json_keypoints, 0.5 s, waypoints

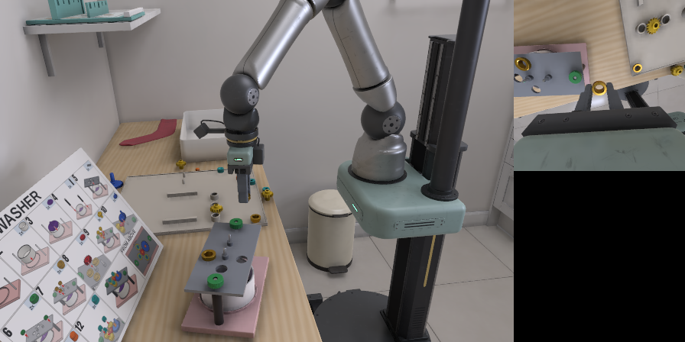R 442 225 958, 0 -1 -100, -21 -98 1, 27. Base. Camera 489 995 1372, -9 -90 -42, -99 11 -3
{"arm": {"points": [442.2, 225.6, 1078.0, 446.8, 247.6, 957.9, 436.8, 202.1, 958.2]}, "base": [0.0, 0.0, 0.000]}

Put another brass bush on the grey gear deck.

{"arm": {"points": [460.5, 378.3, 1087.8, 463.8, 396.5, 967.8, 456.7, 360.6, 967.7]}, "base": [0.0, 0.1, 0.000]}
